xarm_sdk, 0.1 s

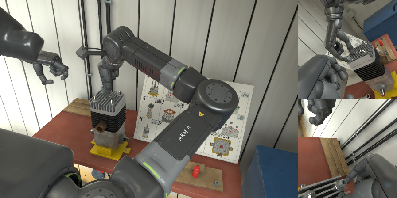R 516 5 250, 0 0 -100, 73 69 0, 8, tips 15 31 125, 15 65 126, 6 43 74, -10 41 65, -22 39 59. L 468 164 262, 11 -36 -93, -29 88 -38, 17, tips 17 -24 106, 17 -69 108, 6 -43 74, -10 -41 66, -22 -39 60. Base. Camera -108 -326 633, 82 23 -52, 30 -95 5
right.set_servo_cartesian([516.3, 5.0, 249.5, -180.0, 0.2, 133.4])
right.set_gripper_position(74)
right.move_thumb(14.8, 30.8, 124.7)
right.move_index(14.9, 65.0, 126.2)
right.move_middle(6.3, 43.2, 74.2)
right.move_ring(-10.0, 40.5, 65.5)
right.move_little(-21.7, 39.3, 59.3)
left.set_servo_cartesian([467.9, 164.1, 261.9, -157.8, -0.3, -161.8])
left.set_gripper_position(151)
left.move_thumb(17.1, -24.3, 105.8)
left.move_index(17.1, -69.2, 107.9)
left.move_middle(6.1, -43.5, 74.2)
left.move_ring(-9.8, -40.6, 66.1)
left.move_little(-21.6, -39.1, 59.9)
base.move(0.0, 0.0, 0.0)

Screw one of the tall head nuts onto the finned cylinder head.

right.set_servo_cartesian([525.8, 16.5, 248.9, -179.9, 0.1, 133.3])
right.set_gripper_position(56)
right.move_thumb(14.9, 31.2, 124.7)
right.move_index(14.9, 60.8, 124.6)
right.move_middle(6.2, 43.5, 74.0)
right.move_ring(-10.1, 40.7, 65.2)
right.move_little(-21.2, 39.1, 59.4)
left.set_servo_cartesian([468.5, 162.8, 261.8, -157.9, -0.3, -161.8])
left.set_gripper_position(156)
left.move_thumb(17.1, -24.1, 105.9)
left.move_index(17.1, -69.1, 107.9)
left.move_middle(6.1, -43.5, 74.5)
left.move_ring(-9.9, -40.6, 66.2)
left.move_little(-21.4, -39.1, 59.9)
base.move(0.0, -0.2, 0.0)
